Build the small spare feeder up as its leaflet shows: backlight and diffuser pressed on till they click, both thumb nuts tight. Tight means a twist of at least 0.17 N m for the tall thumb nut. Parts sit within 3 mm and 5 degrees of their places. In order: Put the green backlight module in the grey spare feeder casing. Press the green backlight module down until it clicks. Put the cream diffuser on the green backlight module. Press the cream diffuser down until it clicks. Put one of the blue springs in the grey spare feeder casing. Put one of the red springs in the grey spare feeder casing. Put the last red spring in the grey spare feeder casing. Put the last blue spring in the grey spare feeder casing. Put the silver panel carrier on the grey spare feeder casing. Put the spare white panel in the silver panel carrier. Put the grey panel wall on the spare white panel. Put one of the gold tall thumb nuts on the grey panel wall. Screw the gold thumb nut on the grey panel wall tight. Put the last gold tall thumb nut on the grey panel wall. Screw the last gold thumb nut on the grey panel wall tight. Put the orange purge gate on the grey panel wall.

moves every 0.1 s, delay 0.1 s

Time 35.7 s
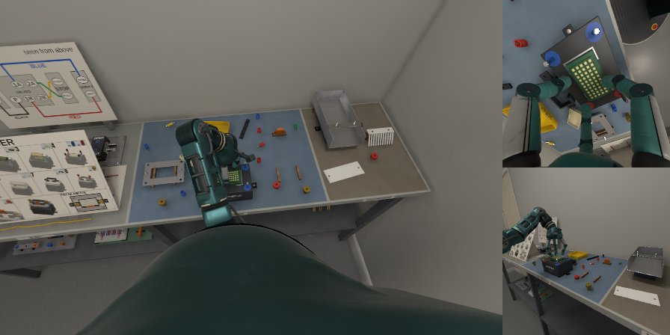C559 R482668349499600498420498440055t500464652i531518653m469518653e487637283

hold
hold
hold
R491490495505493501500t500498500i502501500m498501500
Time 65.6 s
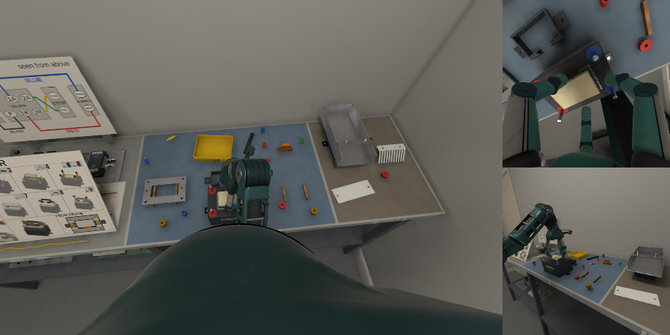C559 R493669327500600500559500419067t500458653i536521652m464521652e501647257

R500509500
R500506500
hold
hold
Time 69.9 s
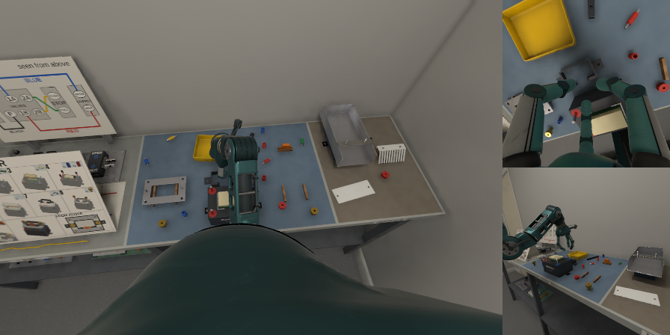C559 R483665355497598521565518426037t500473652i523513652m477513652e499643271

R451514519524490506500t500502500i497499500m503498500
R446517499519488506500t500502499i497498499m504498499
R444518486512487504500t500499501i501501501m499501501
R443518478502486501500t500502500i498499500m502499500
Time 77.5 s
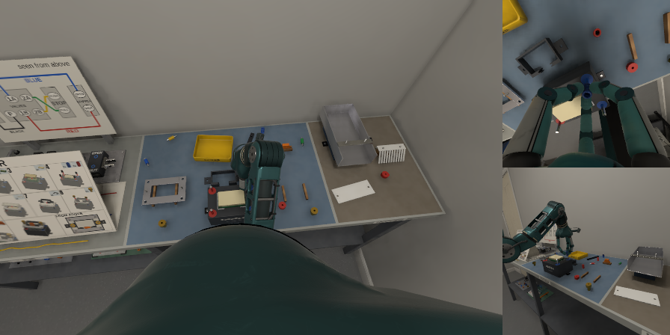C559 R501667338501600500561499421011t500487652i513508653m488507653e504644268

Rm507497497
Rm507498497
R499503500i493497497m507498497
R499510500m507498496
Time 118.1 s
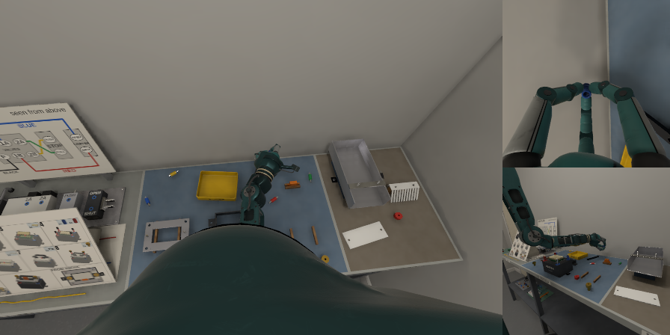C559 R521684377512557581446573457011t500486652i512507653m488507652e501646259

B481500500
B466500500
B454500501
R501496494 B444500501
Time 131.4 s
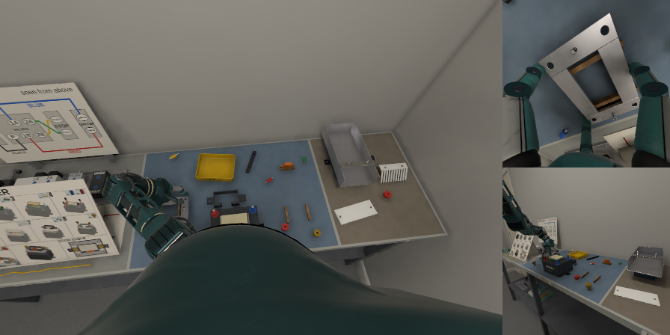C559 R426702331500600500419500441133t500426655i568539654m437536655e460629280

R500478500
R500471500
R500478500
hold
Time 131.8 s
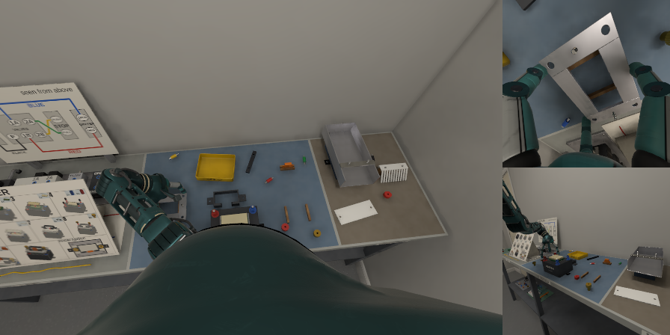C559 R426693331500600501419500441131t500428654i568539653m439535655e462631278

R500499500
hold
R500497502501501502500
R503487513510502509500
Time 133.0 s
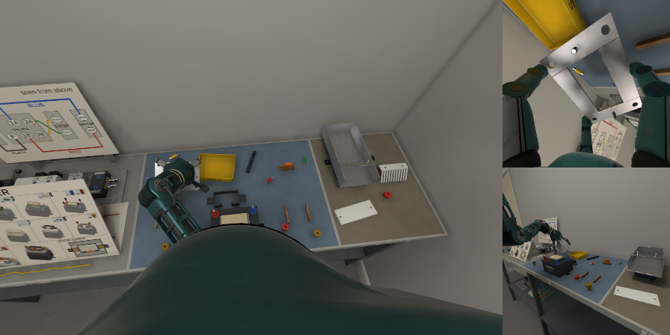C559 R441677356468574559416507446131t500428654i568539653m439535655e485644263

R555492523498499485500
R551492513487500484500
R546493498479500485500
R539493478476501488500
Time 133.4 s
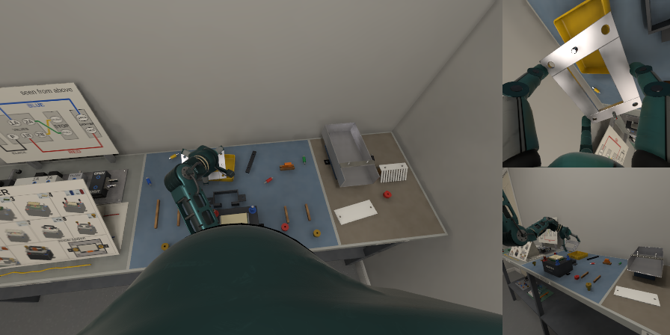C559 R463674363482583553420519444130t500428654i568539653m439535655e489644264

R534495462477501491500
R530497450480502493500
R527499446482502494500
R524502444484502496500
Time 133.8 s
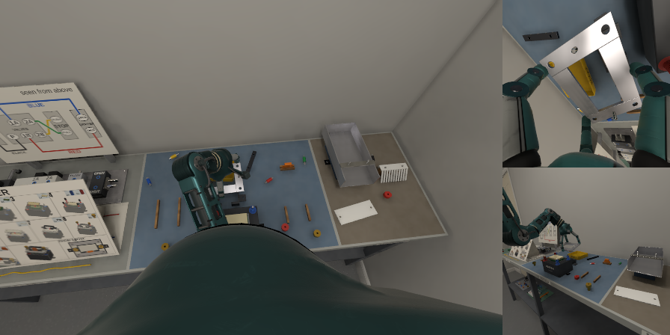C559 R477673346494596526421511440130t500428654i568539653m439535655e491644266

R521504443485502497500
R520505442485502497500
R519504445486502497500
R512502465490502498500
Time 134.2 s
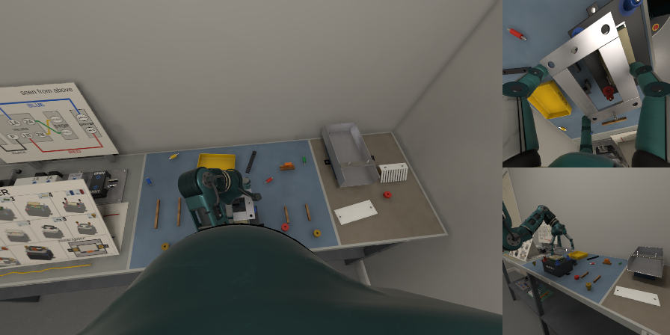C559 R486674322499600506419502441130t500428654i568539653m439535655e496647256

R505501486
hold
hold
hold
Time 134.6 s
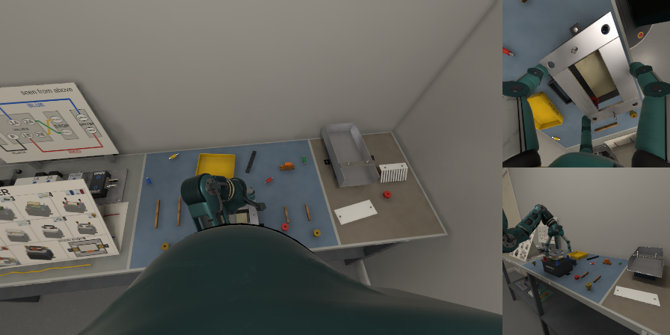C559 R488675316500600500419500442130t500428654i568539653m440535655e498647252

hold
hold
R500499499
hold
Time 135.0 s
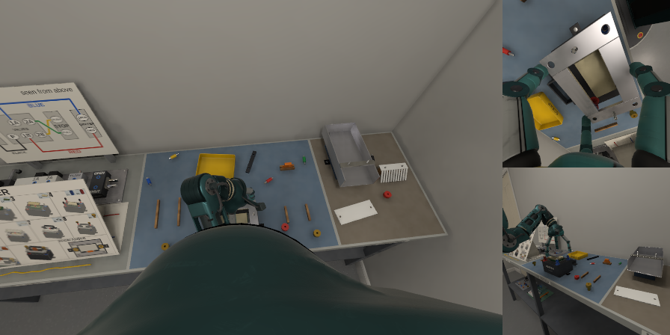C559 R488675316500600499419499442130t500428654i568539653m440535655e497647252

hold
R501504497501500500500
R502507495
R502508496501500500500
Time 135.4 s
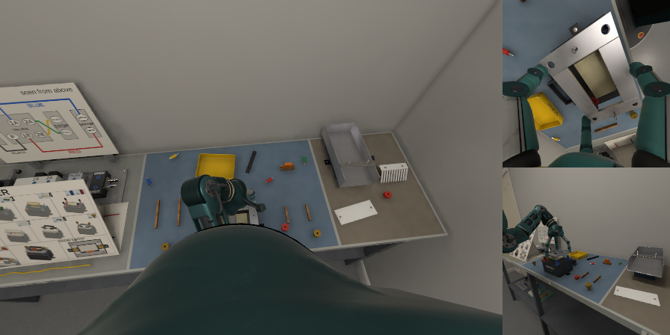C559 R489676315500600500419500442130t500428654i568539653m440535655e498647251

R501507498
R500506500
R500506501
hold
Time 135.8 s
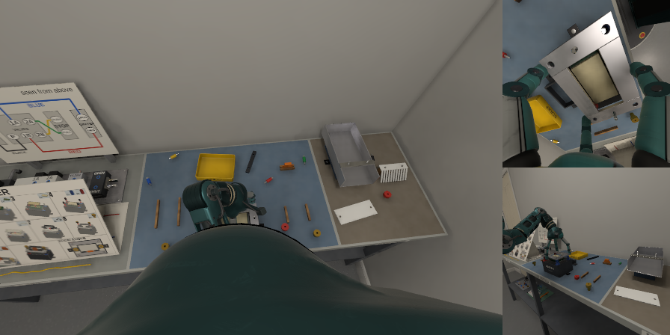C559 R489679315500600501419500442130t500428654i568540653m440535655e499647249

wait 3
R500500499t500502500i488493503m505497501
Rt500498500i493496503m500500501
Rt500496500i499499502m494504500
Rt500492499i503502500m490506498
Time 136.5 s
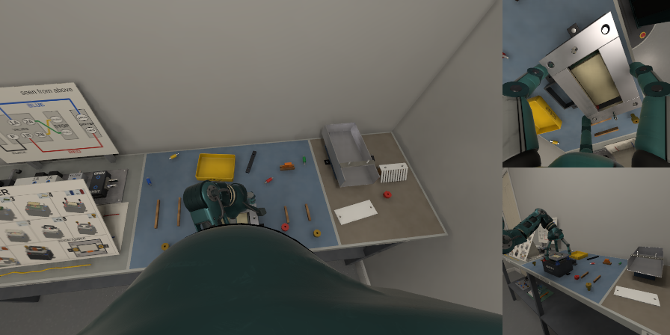C559 R489680315500600501419500442131t500428654i568539653m439535655e499647248

Rt500493499i504502499m490506497
Rt500495499m493504498
Rt500495499
hold
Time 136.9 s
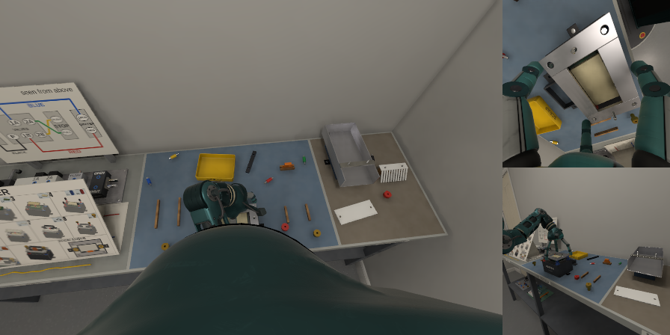C559 R489680315500600501419500442148t500419653i572541653m428541653e499647248

hold
R500484500
R501471504501500500500t500504500i498499500m503498500
R503477526507502501500t500510500i493496500m507496500
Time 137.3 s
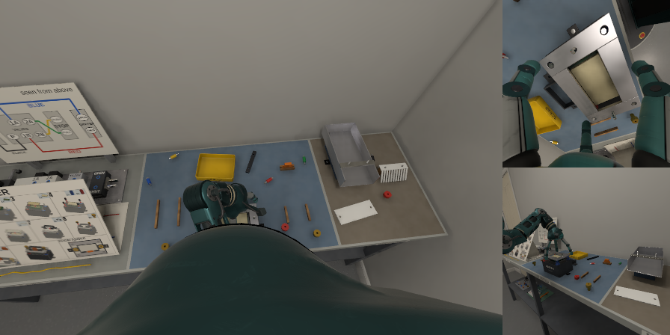C559 R489678315500600501419500442148t500416652i572542653m427542652e499647249

R507492548513505502500t500512500i490494500m510494500
R509499561516506502500t500510500i490494500m510494500
R510500563517506502500t500507500i491495500m510494500
R512500561518506502500t500505500i491495500m510495500
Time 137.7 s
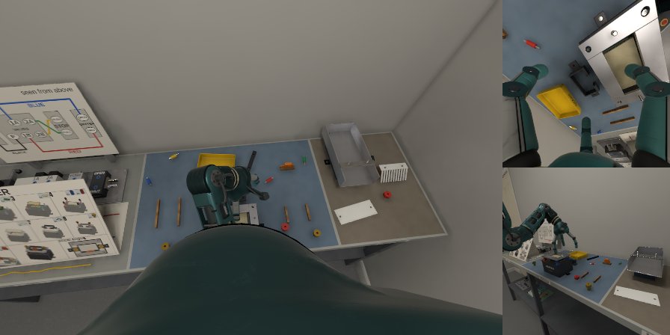C559 R491672331498599515416507447126t500429653i562536653m438536653e496646258

R516500559520507501500t500505500i490494500m510494500
R523500556522509501500t500506500i491495500m510494500
R530500551524510501500t500507500i490494500m510494500
R540501539527513501500t500508500i490494500m510494500
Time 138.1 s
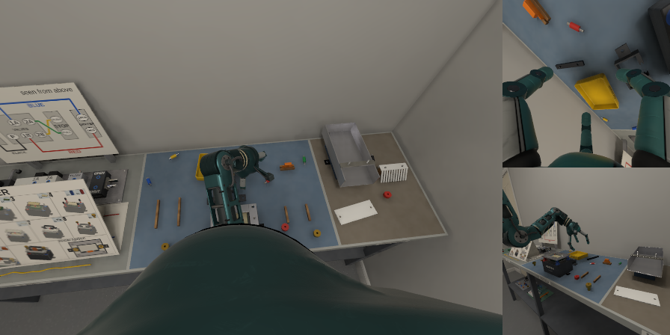C559 R498672357499591541410518459103t500436653i551529653m450529653e496645265

R549501525529515501500t500508500i491495500m504498500
R556501508527518501500t500508500i496498500m504498500
R559500496523519502500t500508500i498499500m503498500
R561500488517520502500t500499500m501500500
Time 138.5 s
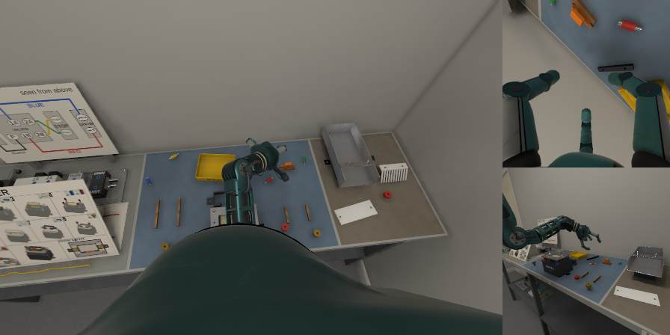C559 R518671369510571570404526487083t500446653i540523653m458524653e499646261

R561500484511520503500t500502499i494496499m506497499
R560499481506520504500t500502500i499499500m501499500
R559499478502520506500t500505500
R558498475497520508500t500501500i501501500m499500500
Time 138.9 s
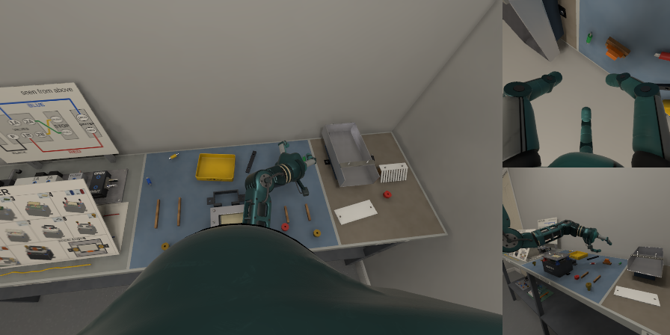C559 R543671363528558576404522518074t500450652i537521652m462522652e502647257

R556497472491520510500t500504499i496498499m505497499
R553497469485520514500t500503500i501500500m499500500
R550500466480520517500
R542504464477518520500
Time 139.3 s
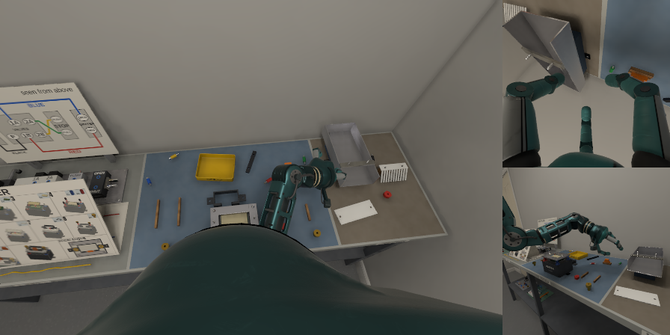C559 R567670351538571560410511543070t500454652i537521652m464521652e507645264

R535511463475515521500
R529521465476513521500
R525531468478512520500
R521537472481510518500
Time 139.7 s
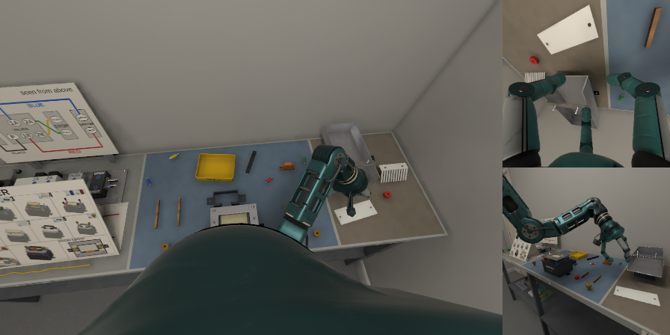C559 R582676335523594526420503560073t500455652i539522653m461523653e520639277

R519540476484508516500
R514533482488506512500
R507517491493503506500
hold
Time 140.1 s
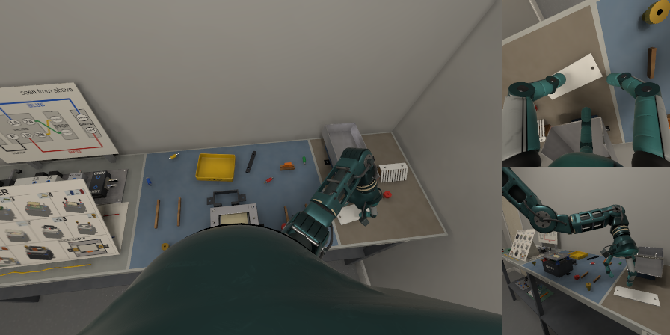C559 R589691324502600502427500569073t500455652i539522653m461523653e533630285

R499500500500500500500
hold
hold
R501509499
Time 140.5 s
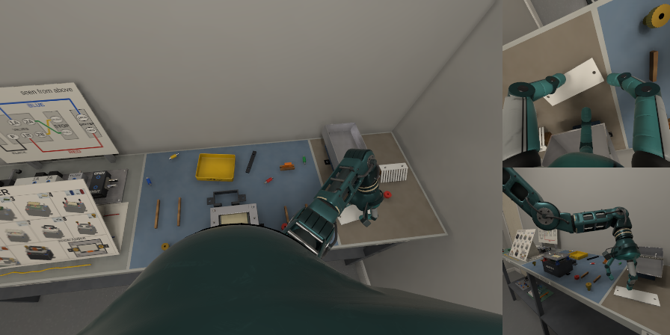C559 R590692324500600500428500569073t500455652i539522653m461523653e535629286

R502518498
R502522498
R501520499
R500518499
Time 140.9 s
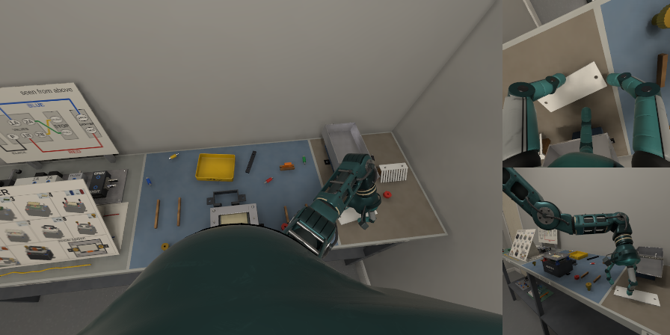C559 R590698323500600499428500569073t500455652i539522653m461523653e535629286

R500516500t500503497i497499496m503499497
R500514500t500505494i496497493m504497494
R500512500t500505493i496497493m505497493
R499509498t500505494i496498493m505497493
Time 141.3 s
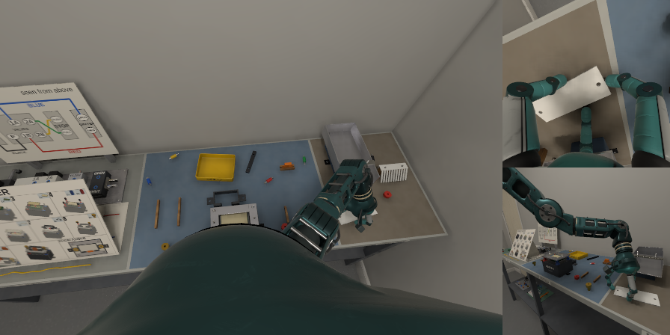C559 R590705323500600500428500569067t500458649i536521649m463521649e537627288

Rt500505496i499499500m502499500
Rt500504500i496498501m504498501
hold
R499503499
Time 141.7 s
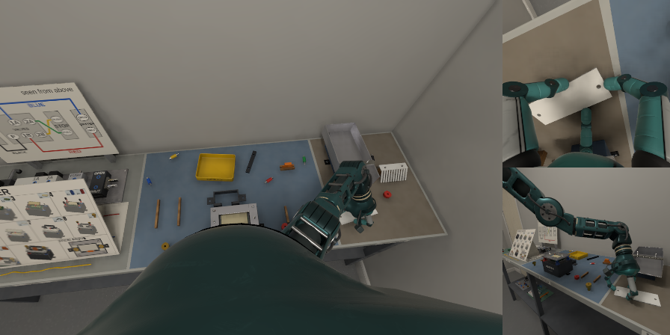C559 R591706323500600500428500569059t500462644i533519645m467519645e537626289

R499503499i496498500m504498500
R499502499
R499500499
R499499499500500500500
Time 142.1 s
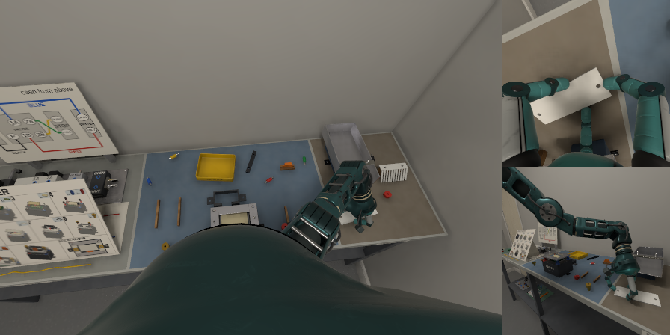C559 R591705323500600500428500569059t500462645i532519645m467519646e537627288

R499498499
R499496499t500503498i497498498m504498498
R500492500i499499499
R500484501
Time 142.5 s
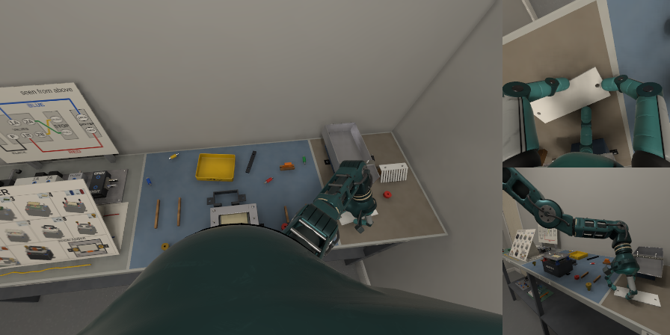C559 R590704323500600500428500569056t500463645i530517645m468519646e536628287

R500478500
R500474500
R500475499
R499484500
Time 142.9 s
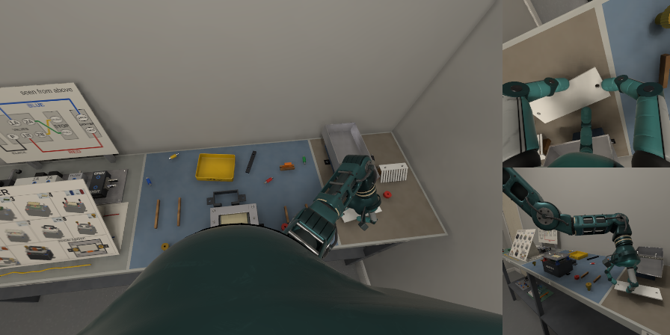C559 R590696323500600500428500569056t500463644i530517645m468519645e535629285

R500494500
hold
hold
hold
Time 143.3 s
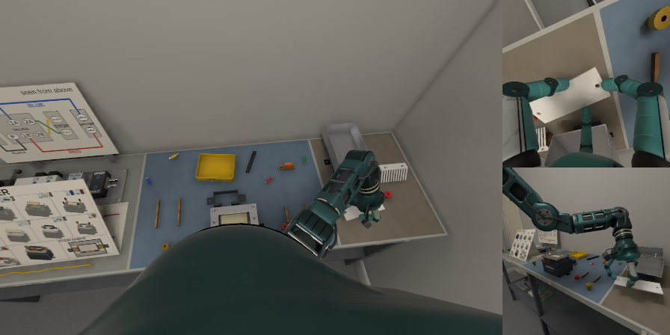C559 R590692323500600500428500569056t500463644i530517645m467519645e534630285

R506484506501500498500
R513468511503500496500m503497499
R517462515504500495500m503496499
R517465515504500496500m503496499
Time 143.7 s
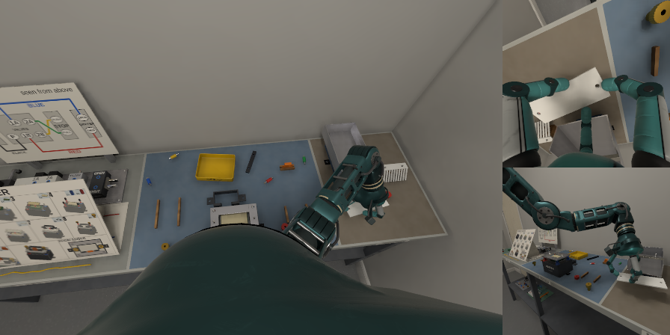C559 R593686325503600502428501569056t500463644i530517645m467519645e536628286

R521469518505500495500m503496499
R525473521507500492500i500499500m503496499
R527480523508500490500i500499500m503496499
R527486524510500488500i500499500m503496499
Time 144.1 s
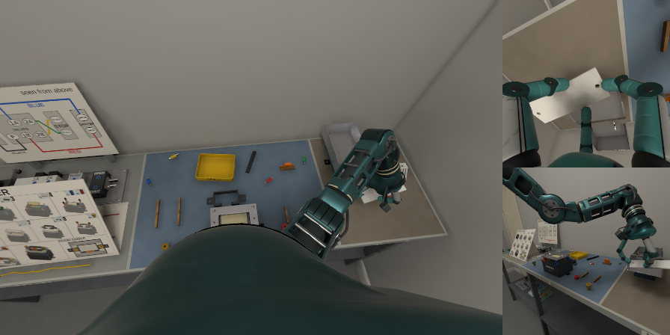C559 R602673333511599509428501569056t500463644i530517645m467519645e539623290

R519492517512500486500m503496499
R509496508513500485500m503496499
R501498501509500490500m503496499
Rm503496498
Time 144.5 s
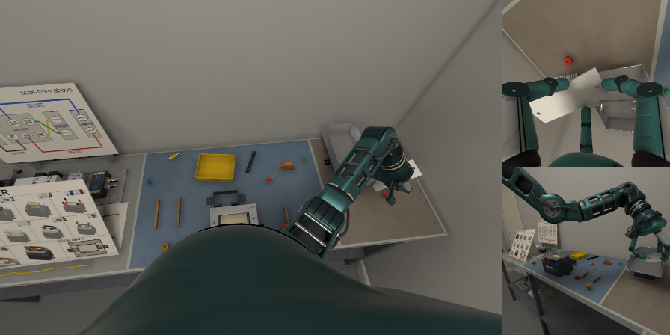C559 R610669340529593524428504570056t500463644i530517645m467519646e538625289

Ri500499500m503496498
Ri500499500m503496498
Ri500499500m503496499
Ri500499500m503495499
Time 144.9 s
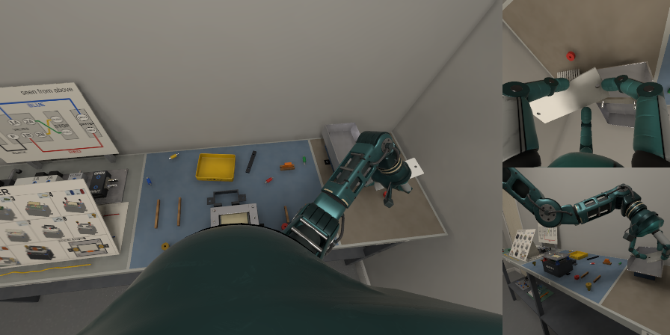C559 R611668340532591527429504570057t500463644i530517645m467519645e537627288

Ri500499500m503495499 B496500500
Ri500499500m503495498 B483500500
Ri501499500m504495498 B467500501
Ri501499500m504495498 B455500501
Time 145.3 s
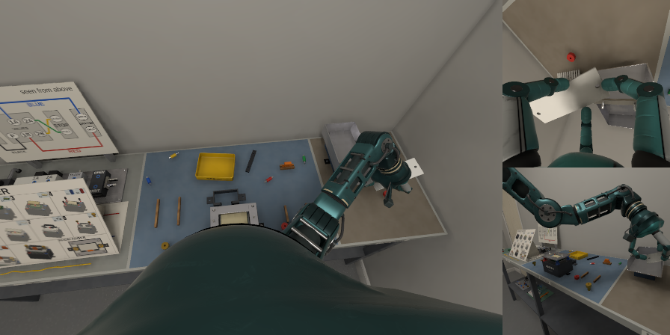C559 R611669339532591527429504570056t500463644i530517645m467519645e537627286

Ri498499499m504496498 B453500502
Rm504496498 B458500501
Ri499500500m503496499 B473500501
Rm503496499
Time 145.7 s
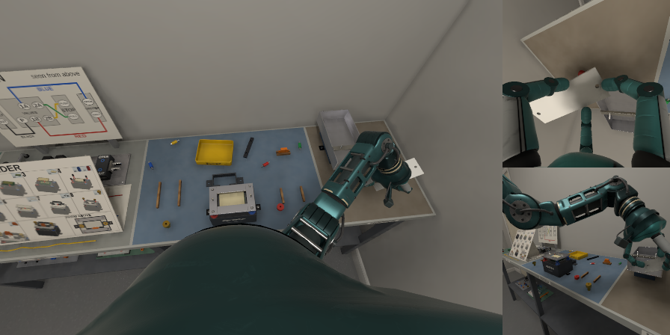C559 R610668341532591528429504570056t500462644i530517644m467519645e536627290

Rm503496499
Rm503496499
Rm503496499
Rm503496499
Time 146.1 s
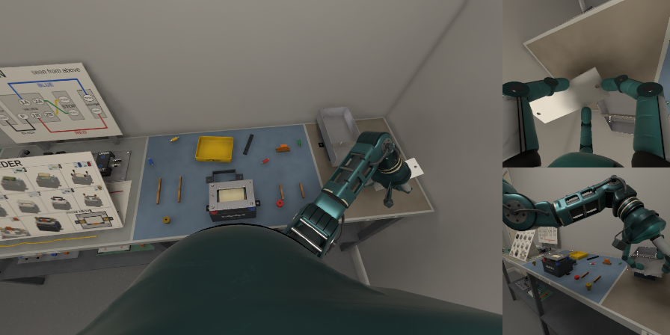C559 R611669339532591527429504570057t500463644i530517645m467519645e537627286

Rm503496499
Rm503496499
Rm503496499
Rt500503500m503496499
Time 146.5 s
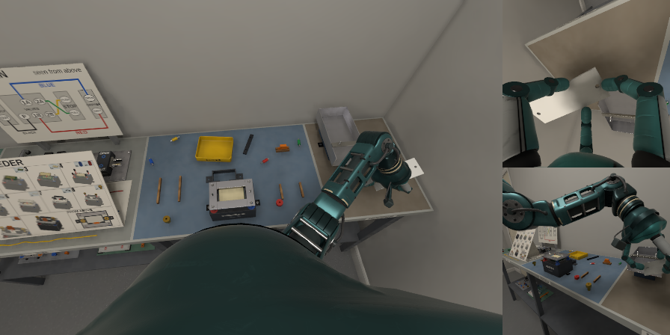C559 R610668341532591528429504570056t500463644i530517645m467519645e537627289

Rm503496499
R499499499m503496498
R490498509502500501500m503496499
R478498523503501502500m503496499
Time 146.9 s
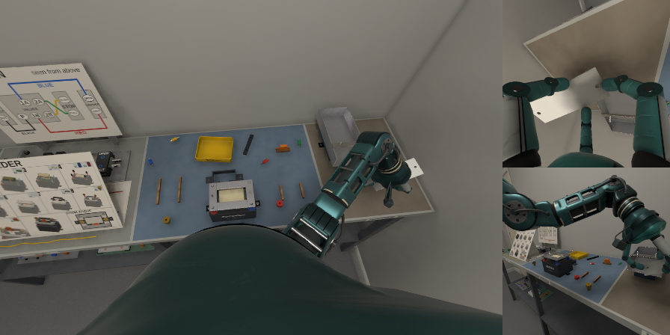C559 R610669340532591527429504570056t500463645i530517645m467519645e537627287

R469499533505506504500m503496499
R466500534506511507500m503496499
R466500532508517510500m503496499
R467500529509522511500m503496499
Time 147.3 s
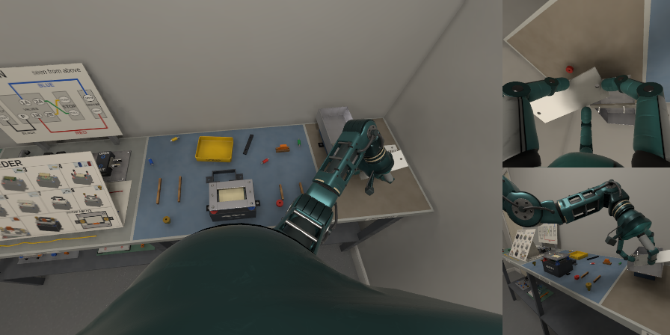C559 R599668352529591531435495575056t500463645i530517645m468519645e534624293

R468500525510526513500m503496499
R469500523510528514500m503496499
R470499521510528514500m503496499
R471500520510529514500t500504498m503496498
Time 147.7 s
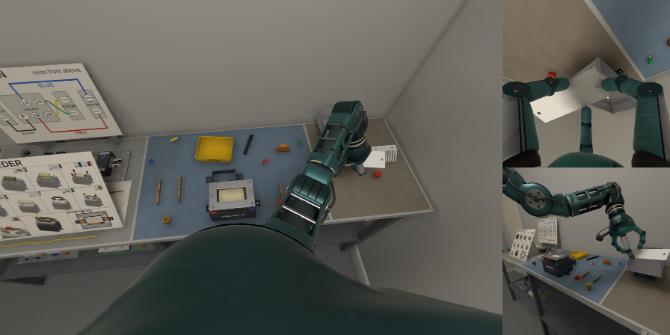C559 R586668363525591534467475591056t500462645i530517645m468519645e533617303

R472500517509529515500m503496498
R474500515509529515500m503496499
R475500514508529515500t500503499i499499499m503496499
R475501514508529515500m503496499
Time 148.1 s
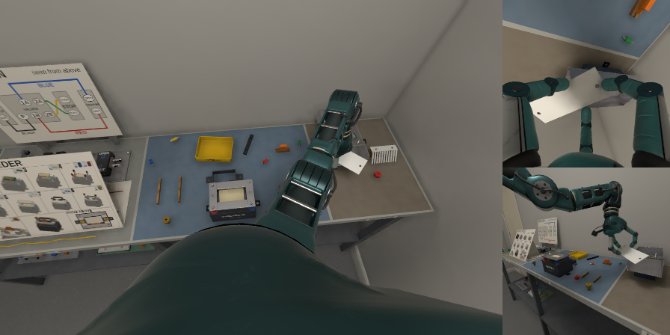C559 R574668371522591536513460591056t500463645i530517645m468519645e533611307

R476500514508529515500t500504499m503496499
R475501513508529515500m503496499
R475501511507529515500m503496499
R475501509507529515500m503496499
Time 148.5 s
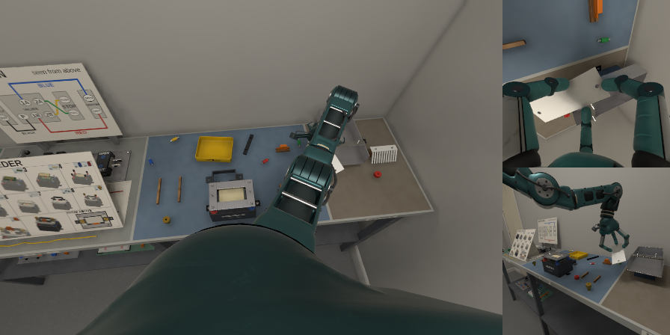C559 R563669376518591538556459571056t500463645i530517644m467519645e533610308

R475500508507529515500i500499500m503496499
R474501507506529516500i500499500m503496499
R473501505505530516500i500499500m503496499
R472502502505530516500i500499500m503496499
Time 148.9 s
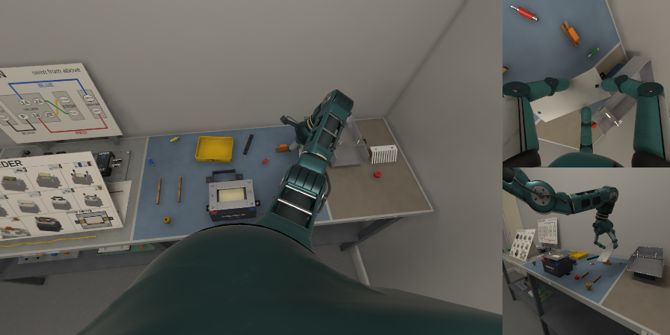C559 R553669380515591539588469537056t500463645i530517644m467519645e530616305

R470502499504529516500i500499500m503496499
R468501496502529516500i500499500m503496499
R467501492501529515500i500499500m503496499
R467501488500529515500i500499500m503496499
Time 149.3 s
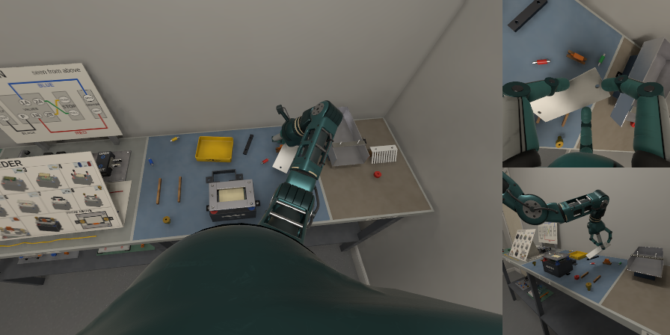C559 R540670380511592538599490495056t500463645i530517644m467519646e524625298

R465501484498529515500i500499500m503496499
R465501480497529514500i500499500m503496499
R465502476495527513500i500499500m503496499
R466502472494525512500i500499500m503496499
